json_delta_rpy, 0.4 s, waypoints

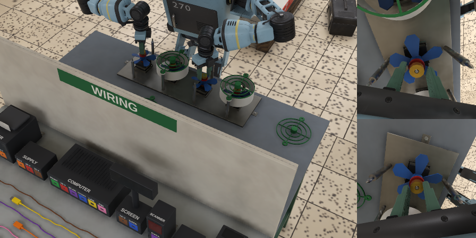R 352 -141 124, 0 0 -100, -92 -38 0, 26. L 383 188 112, 0 0 -100, -86 52 0, 40. Base. Camera 1823 712 1445, -63 -28 -73, -42 91 1

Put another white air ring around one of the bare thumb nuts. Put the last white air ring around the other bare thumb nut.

{"right": {"position": {"x": 52.4, "y": -41.8, "z": 40.0}, "rotation": {"roll": 0.0, "pitch": -0.1, "yaw": -11.5}}, "left": {"position": {"x": 0.0, "y": 0.0, "z": 4.0}, "rotation": {"roll": -0.1, "pitch": 0.1, "yaw": 38.6}}, "base": {"forward": -0.7, "left": -0.5, "turn_left": 0.0}}
